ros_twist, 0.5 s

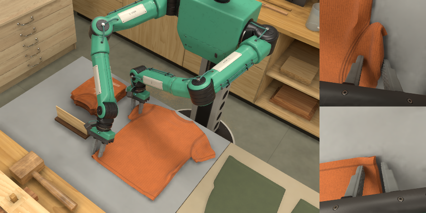R 771 -131 17, 47 8 -88, 1 -100 -8, 31. L 447 -159 16, 15 8 -99, 1 -100 -8, 34. Base. Camera 1434 568 1304, -60 -36 -72, -58 81 8

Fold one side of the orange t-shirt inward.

right_twist: {linear: {x: 0.000, y: 0.008, z: -0.001}, angular: {x: 0.00, y: 0.00, z: 0.01}}
right_gripper: {position: 0.015}
left_twist: {linear: {x: -0.001, y: 0.012, z: -0.001}, angular: {x: 0.01, y: 0.00, z: 0.00}}
left_gripper: {position: 0.016}
cmd_vel: {linear: {x: 0.000, y: 0.000}, angular: {z: 0.000}}
